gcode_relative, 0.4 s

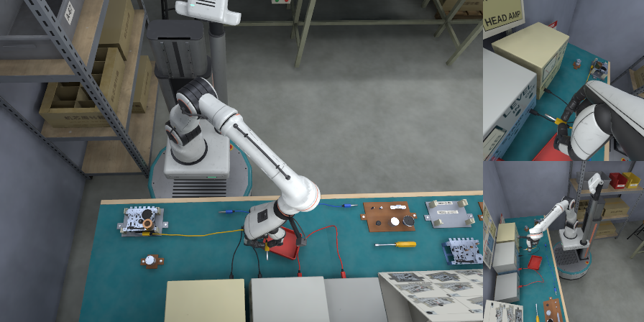R 538 322 136, 23 23 -95, 3 -97 -23, 0, tips 25 53 155, 26 79 157, 9 64 89, -14 61 80, -31 59 73. Base. Camera 731 223 1164, -44 1 -90, 1 100 1

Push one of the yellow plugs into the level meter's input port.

G91 G1 X3.7 Y15.3 Z-4.0 A0.1 B0.2 C0.5 S0.0
